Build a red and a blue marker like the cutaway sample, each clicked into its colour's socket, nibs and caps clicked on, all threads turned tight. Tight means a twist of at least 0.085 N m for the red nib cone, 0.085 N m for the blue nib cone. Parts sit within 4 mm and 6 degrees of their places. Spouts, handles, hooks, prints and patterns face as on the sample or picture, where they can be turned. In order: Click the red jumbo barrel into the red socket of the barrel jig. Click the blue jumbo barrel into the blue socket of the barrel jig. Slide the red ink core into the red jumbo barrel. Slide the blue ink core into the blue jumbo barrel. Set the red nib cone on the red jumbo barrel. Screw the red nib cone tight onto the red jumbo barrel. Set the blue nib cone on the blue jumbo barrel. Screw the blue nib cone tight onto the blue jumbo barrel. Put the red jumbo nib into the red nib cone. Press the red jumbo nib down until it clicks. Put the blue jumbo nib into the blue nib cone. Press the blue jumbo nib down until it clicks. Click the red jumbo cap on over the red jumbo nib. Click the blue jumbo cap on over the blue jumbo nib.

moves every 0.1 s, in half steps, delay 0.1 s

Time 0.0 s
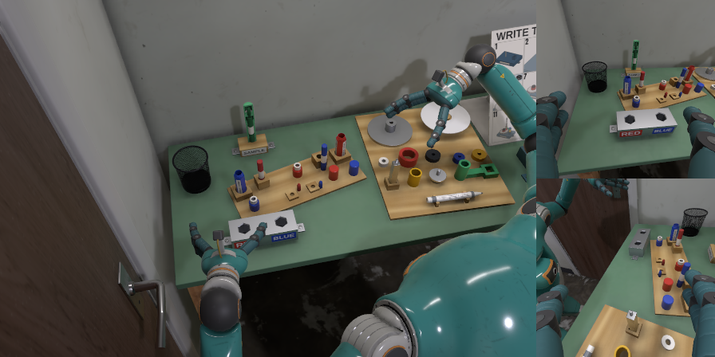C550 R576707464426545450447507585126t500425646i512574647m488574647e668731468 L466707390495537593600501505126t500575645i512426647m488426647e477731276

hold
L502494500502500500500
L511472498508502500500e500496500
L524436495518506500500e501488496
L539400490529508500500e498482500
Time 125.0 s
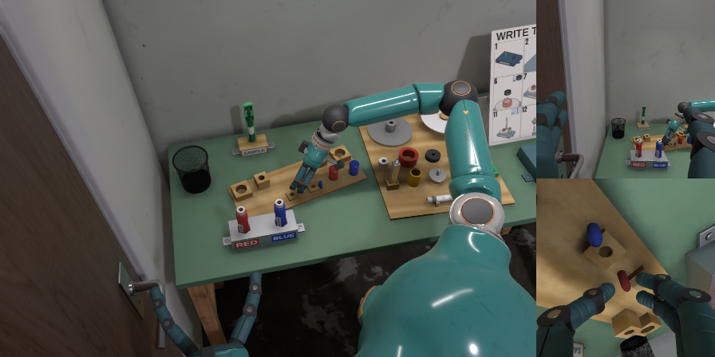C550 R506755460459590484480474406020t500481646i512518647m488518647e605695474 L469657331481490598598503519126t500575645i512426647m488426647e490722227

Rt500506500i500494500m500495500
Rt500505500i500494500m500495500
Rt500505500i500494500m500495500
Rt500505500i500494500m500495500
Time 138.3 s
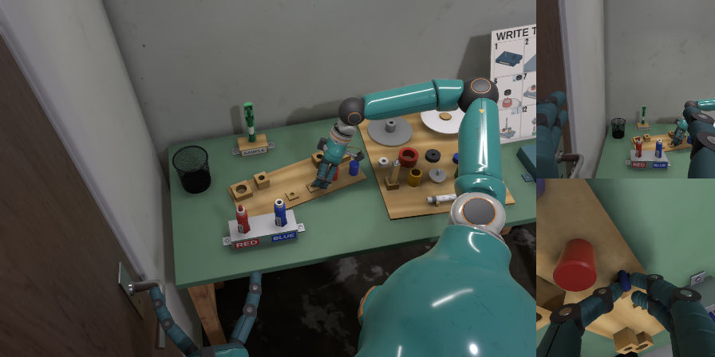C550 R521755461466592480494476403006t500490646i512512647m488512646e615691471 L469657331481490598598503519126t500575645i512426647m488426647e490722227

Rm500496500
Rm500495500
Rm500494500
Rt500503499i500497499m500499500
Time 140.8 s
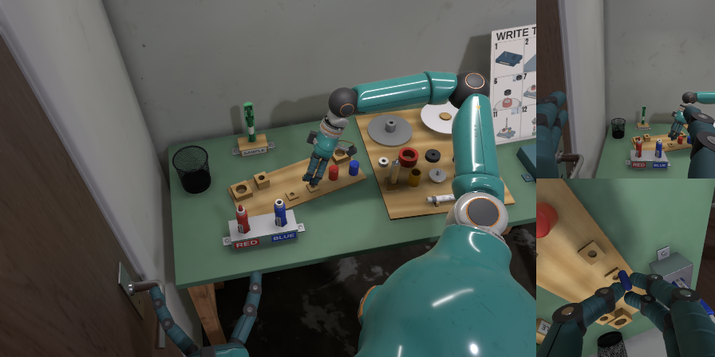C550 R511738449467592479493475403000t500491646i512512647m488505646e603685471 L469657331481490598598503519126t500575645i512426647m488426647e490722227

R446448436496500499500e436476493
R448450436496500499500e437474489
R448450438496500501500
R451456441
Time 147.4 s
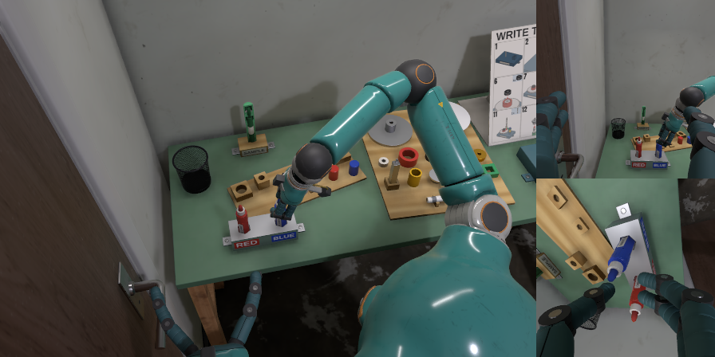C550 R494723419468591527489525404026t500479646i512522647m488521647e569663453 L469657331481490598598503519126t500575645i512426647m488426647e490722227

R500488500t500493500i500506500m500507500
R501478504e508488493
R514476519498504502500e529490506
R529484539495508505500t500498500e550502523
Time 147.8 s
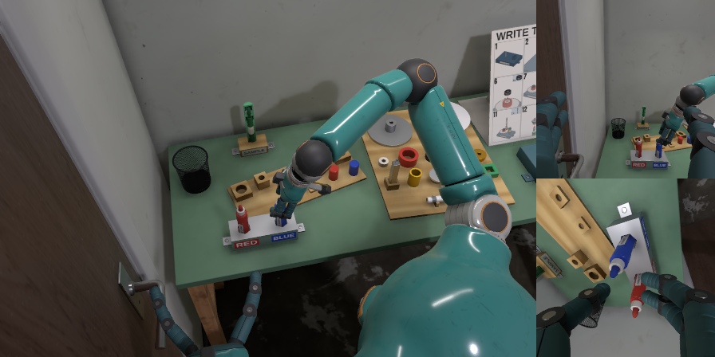C550 R494720420468591527489524404038t500472646i512527647m488527647e572661453 L469657331481490598598503519126t500575645i512426647m488426647e490722227

R543508556492510507500e568518539
R553528568492512509500e580532545
R556536573492514509500e589538543
R556538573490514508500e591540535
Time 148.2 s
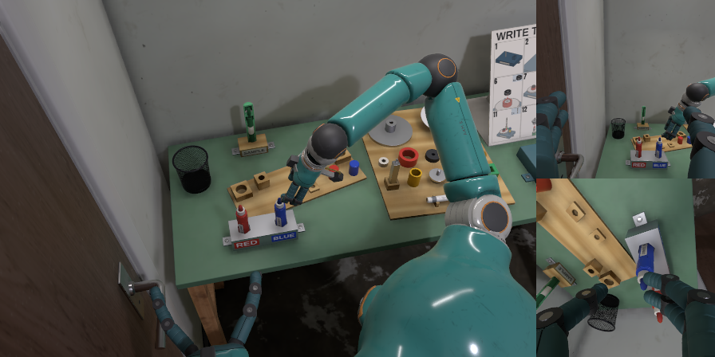C550 R504722433465590525479518404040t500471646i512528647m488528647e589667462 L469657331481490598598503519126t500575645i512426647m488426647e490722227

R557538571490514508500
R556538573490514508500
R556538573490514508500
R556536573492514509500
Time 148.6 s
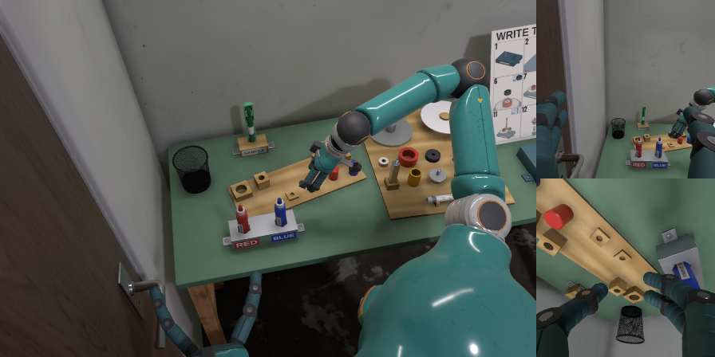C550 R516731449462590521468509406040t500471646i512528647m488528647e610677467 L469657331481490598598503519126t500575645i512426647m488426647e490722227

R556536573492514509500
R557536571491514506500
R552536566491514506500
R543536556492512507500
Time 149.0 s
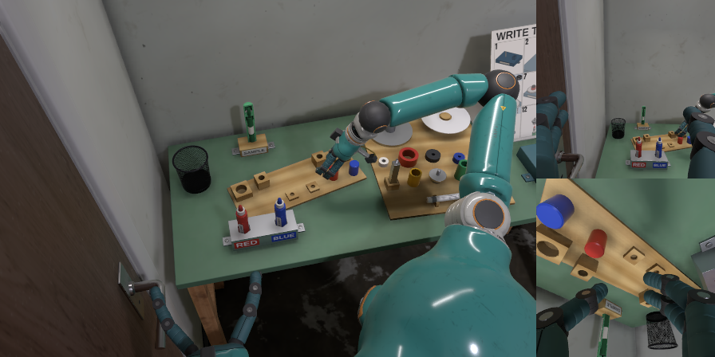C550 R528739465458589519458500409040t500471646i512528647m488528647e629685465 L469657331481490598598503519126t500575645i512426647m488426647e490722227

R526532534495506503500
R508528512
R500518500
hold
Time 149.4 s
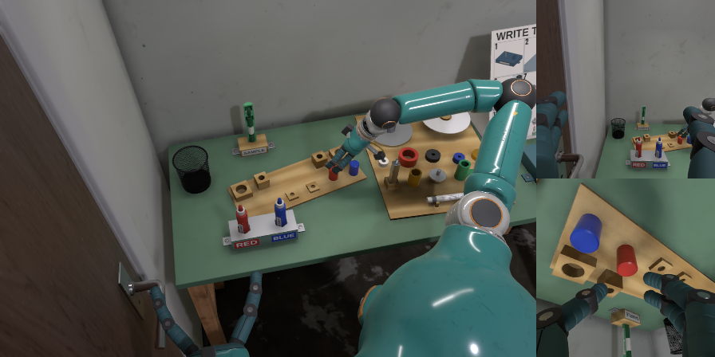C550 R533745471457589518455496411040t500471646i512528647m488528647e633687464 L469657331481490598598503519126t500575645i512426647m488426647e490722227

hold
hold
R498508500500500502500
R496518499
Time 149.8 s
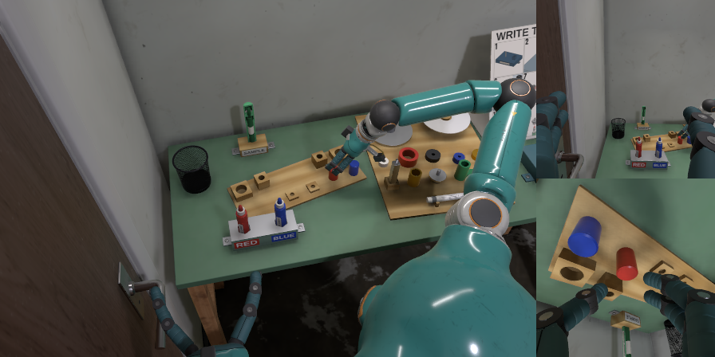C550 R533745470457588518455496411040t500471646i512528647m488528647e633687464 L469657331481490598598503519126t500575645i512426647m488426647e490722227

R498530500
R500536500
R500532500
R500524500
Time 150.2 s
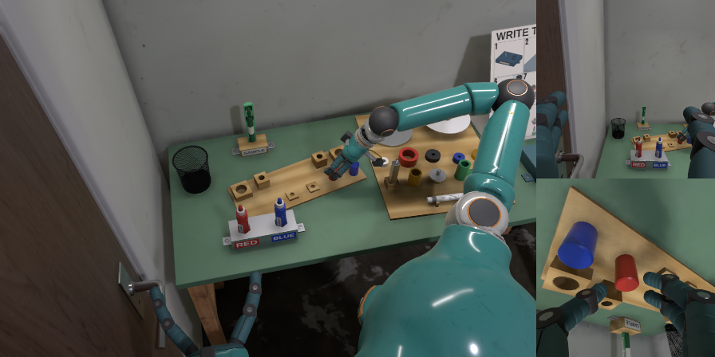C550 R532752470456588518455496411040t500471646i512528647m488528647e632688465 L469657331481490598598503519126t500575645i512426647m488426647e490722227

R500512500
R500504500
hold
hold
Rt500505500i500495500m500495500
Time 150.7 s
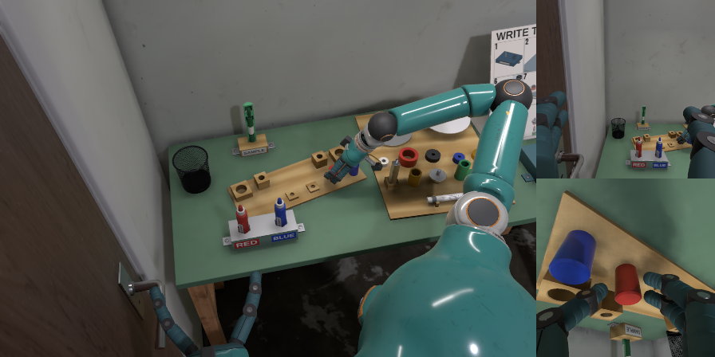C550 R532754470456588518455496411040t500471646i512528647m488528647e631689465 L469657331481490598598503519126t500575645i512426647m488426647e490722227

hold
Rt500505500i500495500m500495500
Rt500505500i500495500m500495500
Rt500505500i500495500m500495500
Rt500505500i500495500m500495500
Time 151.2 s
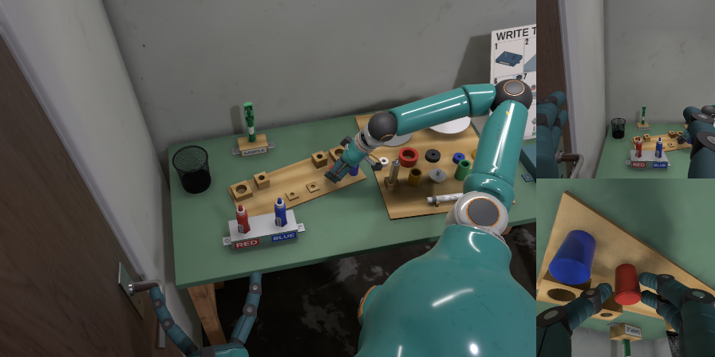C550 R532754470456588518455496411027t500478646i512522647m488522647e631689465 L469657331481490598598503519126t500575645i512426647m488426647e490722227

Rt500505500i500495500m500495500
Rt500500499i500499500m500495500
Rt500504499i500497499m500498499
Rt500507497i500495498m500496498
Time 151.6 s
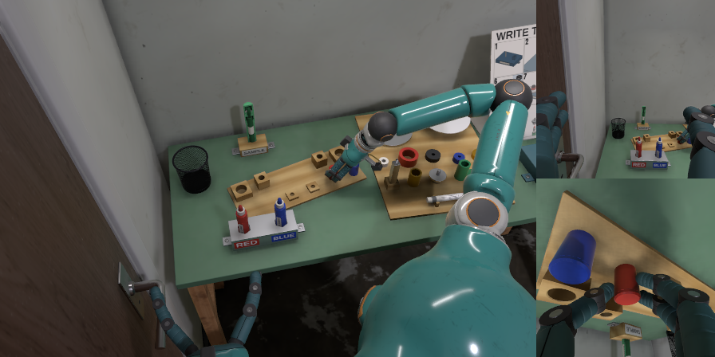C550 R532754470456588518455496411023t500479646i512519647m488519647e631689465 L469657331481490598598503519126t500575645i512426647m488426647e490722227

Rt500511497i500493498m500495498
hold
R500496500i500493498m500494498
R500488500
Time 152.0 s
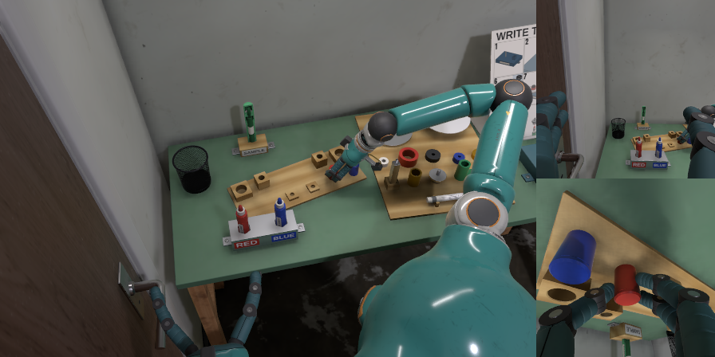C550 R532754470456588518455496411021t500481645i512519647m488519647e631689465 L469657331481490598598503519126t500575645i512426647m488426647e490722227

R500476500
R500466500
R500464500
R500468500
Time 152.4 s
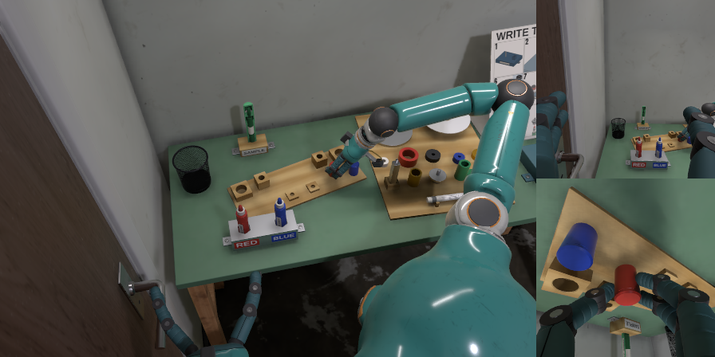C550 R532749470456588518455496411021t500481646i512519647m488519646e632688464 L469657331481490598598503519126t500575645i512426647m488426647e490722227

R500480500
R500492500
R500498500
hold
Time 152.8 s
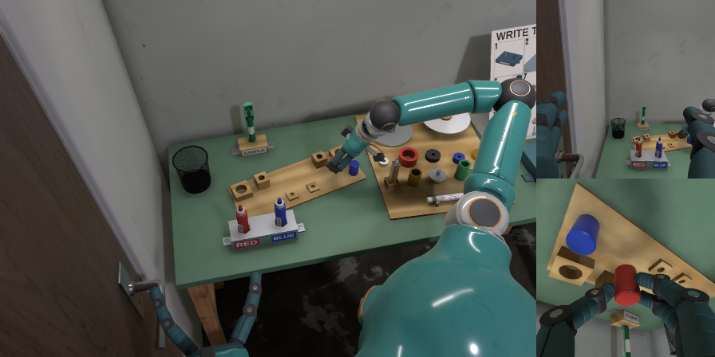C550 R532745470456588518455496411021t500481646i512519647m488519646e633687464 L469657331481490598598503519126t500575645i512426647m488426647e490722227

hold
R498486500
R493474494
R474470478
R451470461498500498500e439476516
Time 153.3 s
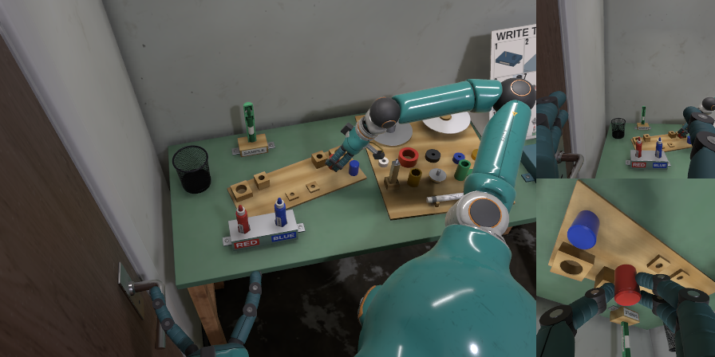C550 R531741469456588518455496411021t500481646i512519647m488519646e630686465 L469657331481490598598503519126t500575645i512426647m488426647e490722227

R433470449e419462516
R426468444498500498500e409464514
R426470442496500497500e406468509
R426470444496500497500e403470502
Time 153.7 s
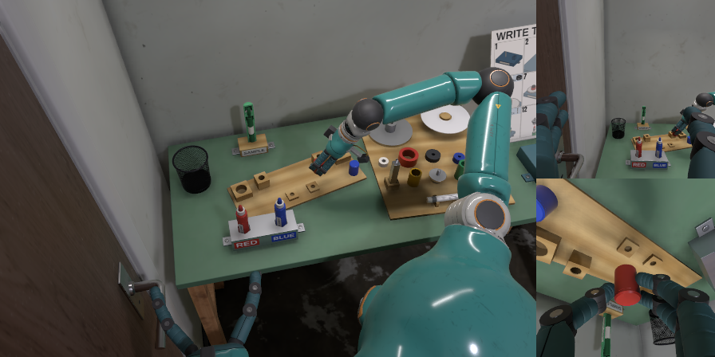C550 R517734458458589517455496411021t500481646i512519647m488519646e611679468 L469657331481490598598503519126t500575645i512426647m488426647e490722227

R424468441498500498500e403466494
R424468441e405468486
R426468442498500500500e406470478
R426470444498500498500e409474475
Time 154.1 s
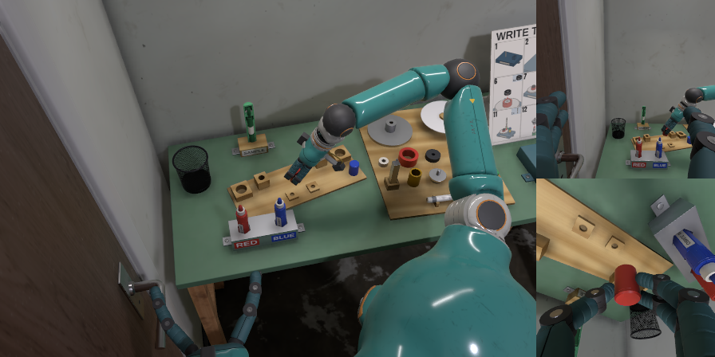C550 R501728445460590516454496411021t500481646i512519647m488519646e590672465 L469657331481490598598503519126t500575645i512426647m488426647e490722227

R426468444498500498500e410476469
R426468442e416478464
R426468442498500498500e417478456
R426470444e416484452
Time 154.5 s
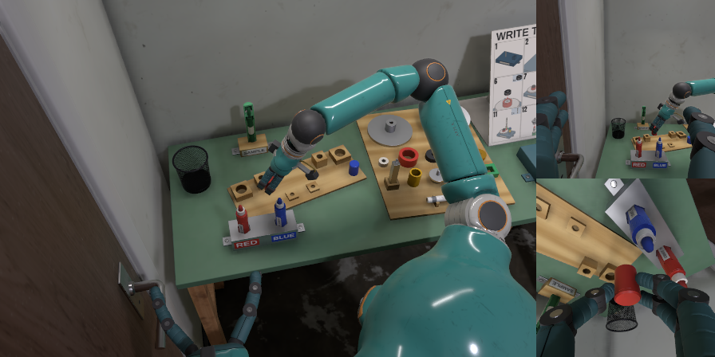C550 R484721432462591515454496411021t500481646i512519647m488519646e571667457 L469657331481490598598503519126t500575645i512426647m488426647e490722227

R431472447498500498500e426488452
R440478453e440490455
R463500472
R486518489
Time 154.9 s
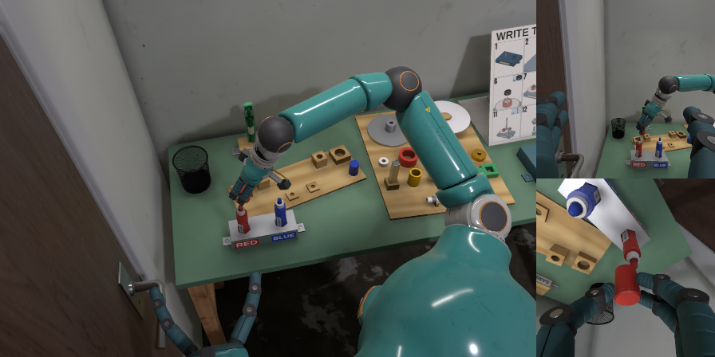C550 R471716421464592514454496411021t500481646i512519647m488519646e558665448 L469657331481490598598503519126t500575645i512426647m488426647e490722227

R498516500
hold
hold
hold
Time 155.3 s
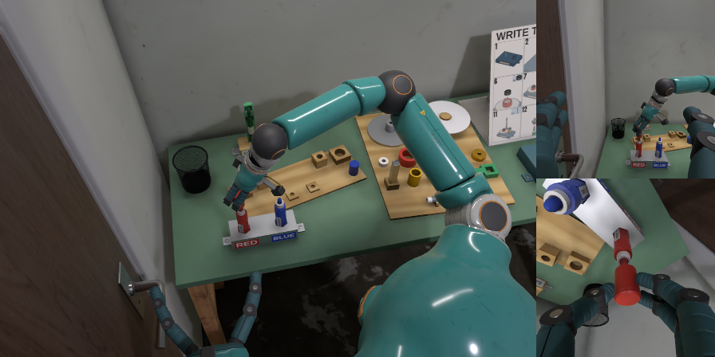C550 R470718421463592514454496411021t500481646i512519647m488519646e557666448 L469657331481490598598503519126t500575645i512426647m488426647e490722227

R502506500498500500500
R504514501498500498500
R502520500
R500522500
R500520500
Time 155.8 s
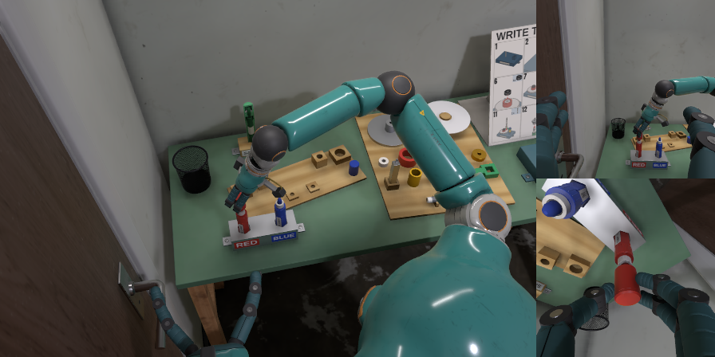C550 R470721421464592514454495411021t500481646i512519647m488519646e557667449 L469657331481490598598503519126t500575645i512426647m488426647e490722227

R500516500
R500514500
R500512500
hold
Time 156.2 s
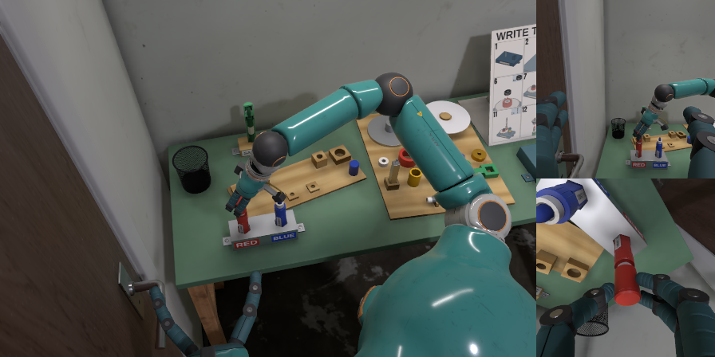C550 R470725421464592514454495411021t500481646i512519647m488519646e556669450 L469657331481490598598503519126t500575645i512426647m488426647e490722227

hold
hold
R500508500t500516493i500486494m500489496
R500516500t500526487i500478490m500481492
R500522500t500530484i500475489m500477491
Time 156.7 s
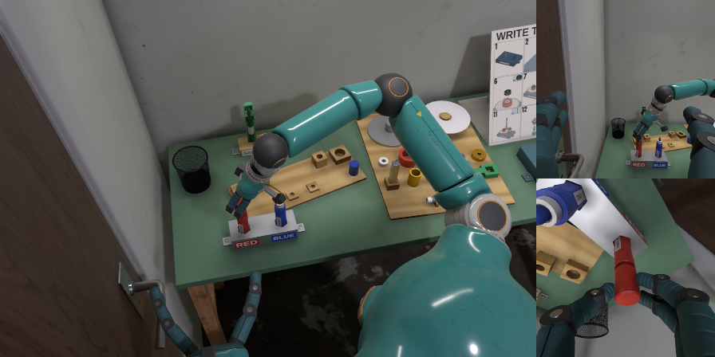C550 R470726421464592514454495411020t500481645i512518646m488518646e556669450 L469657331481490598598503519126t500575645i512426647m488426647e490722227

R500524500
R500530502m500478491
R500534502e496506501
R500536502i500476490m500477491
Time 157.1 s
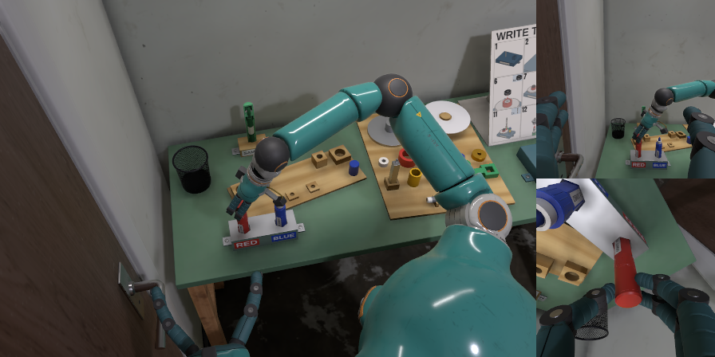C550 R470728421463592514454495411018t500483644i512518646m488518646e556669450 L470657330481490598598503519126t500575645i512426647m488426647e490722227

hold
hold
hold
R500524502
R500512502
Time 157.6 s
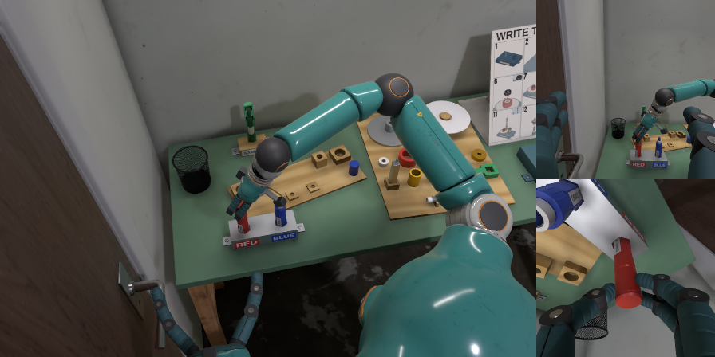C550 R470728421462592514454495411018t500483644i512518646m488518646e557669450 L470657330481490598598503519126t500575645i512426647m488426647e490722227

R500504502
R500496500
R500494500
hold
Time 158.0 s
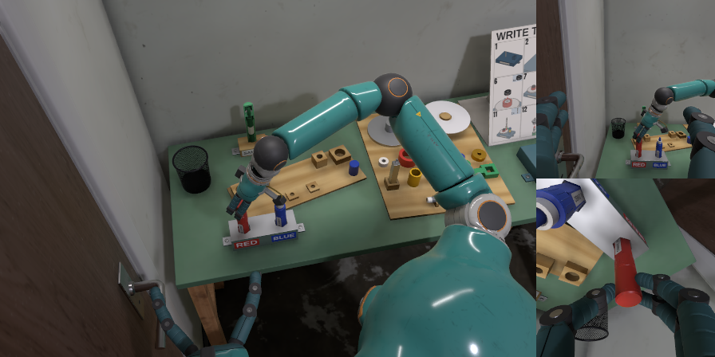C550 R470727421464592514454495411018t500483644i512518646m488518646e556669450 L469657331481490598598503519126t500575645i512426647m488426647e490722227

hold
R500504500
R500510500
R500510500
hold
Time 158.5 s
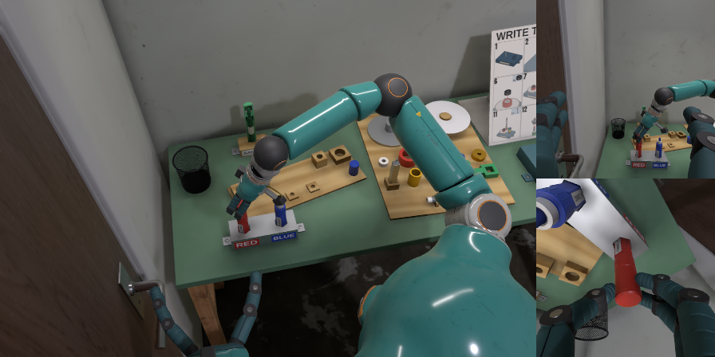C550 R470727421464592514454495411018t500483644i512518646m488518646e556669450 L469657331481490598598503519126t500575645i512426647m488426647e490722227

hold
R500506500t500515494i500487496m500488496
R500504500t500500501i500499500m500499500
R500502502t500499500i500501500m500501500
R500498502t500498500i500503500m500503500
R500488502500498498500t500497499i500504500m500504500
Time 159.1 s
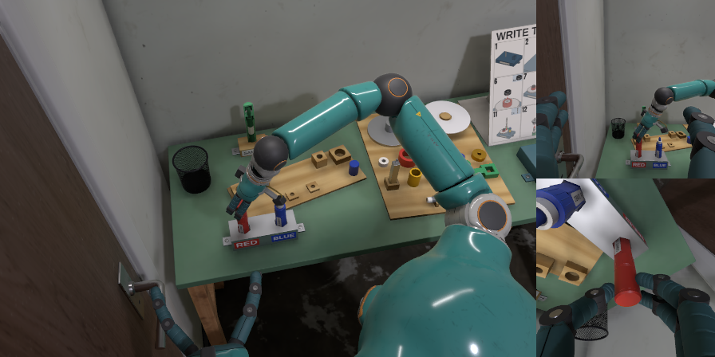C550 R470727421464592514454495411022t500480645i512520647m488519646e556669450 L469657331481490598598503519126t500575645i512426647m488426647e490722227

R500472500500496500500t500492500i500508500m500508500
R505448503500494502500t500492500i500508500
R514436509500494502500i500505500e527474499
R539458527502490502500
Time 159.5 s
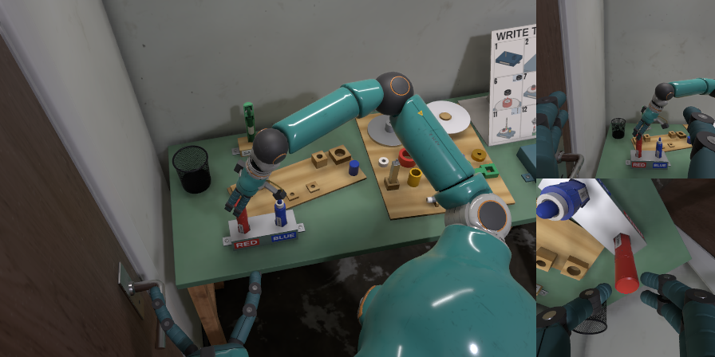C550 R471719422463592513457495410037t500473645i512527647m488526647e559666450 L469657331481490598598503519126t500575645i512426647m488426647e490722227

R566492545502488502500
R578518555500490502500
R580528558500490502500
R578530555502490500500e591522542
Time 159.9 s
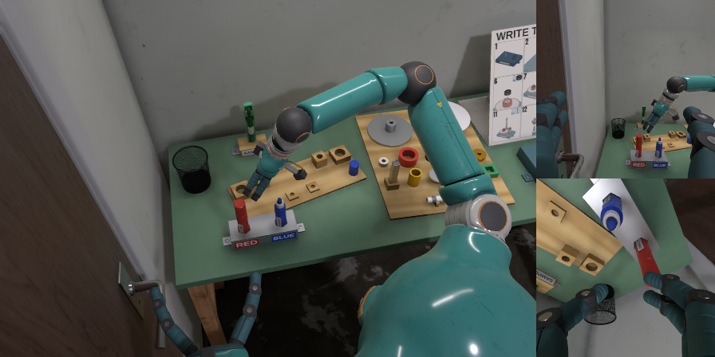C550 R485718431460591510464495407040t500471645i512528647m488528647e578669461 L469657331481490598598503519126t500575645i512426647m488426647e490722227

R579530553502490500500e593520532
R579530553500490500500e598528529
R579530553500490502500e599534523
R580530556500490502500e601532513
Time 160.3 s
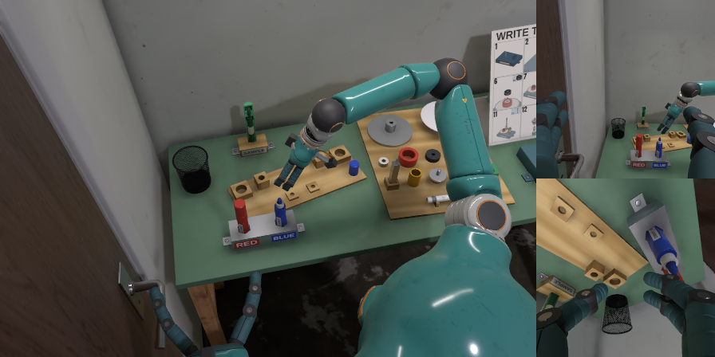C550 R502724443459591507472495404040t500471645i512528647m488528647e599675467 L469657331481490598598503519126t500575645i512426647m488426647e490722227

R578530555502490502500
R581532554502492500500
R579528553502492500500
R578528555502490502500
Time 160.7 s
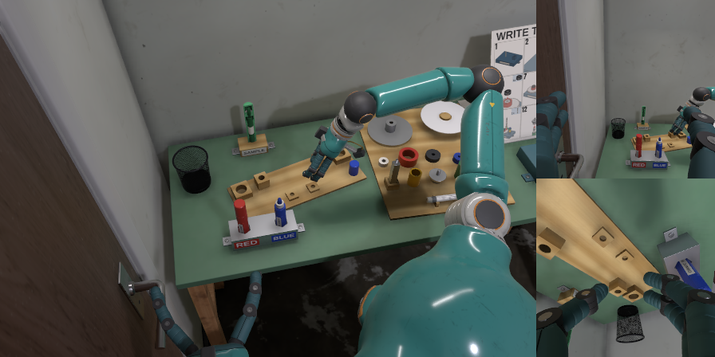C550 R520731455457590505479495402040t500471645i512528647m488528647e621682467 L469657331481490598598503519126t500575645i512426647m488426647e490722227

R580530556502490502500
R580530556502490502500
R579530553502490500500
R571530550502492500500
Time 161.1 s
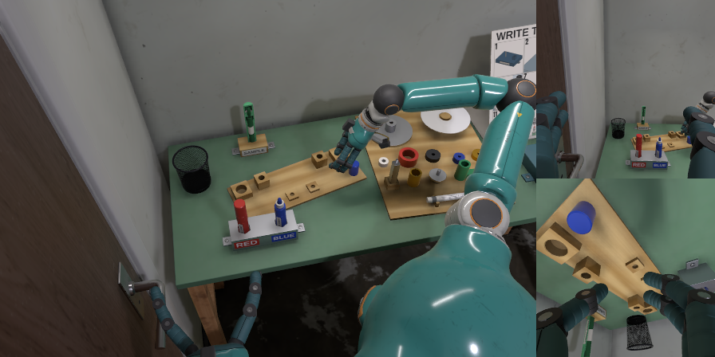C550 R537737467454589502487495401040t500471645i512528647m488528647e641688460 L469657331481490598598503519126t500575645i512426647m488426647e490722227

R562530544502492502500
R537530528
R514528511
R502518500
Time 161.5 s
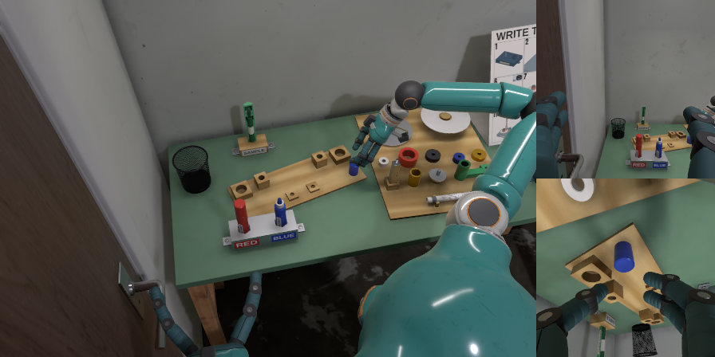C550 R548744475453588500491496400040t500471645i512528647m488528647e648690455 L469657331481490598598503519126t500575645i512426647m488426647e490722227

hold
hold
hold
R496508501498500500500
R494518501
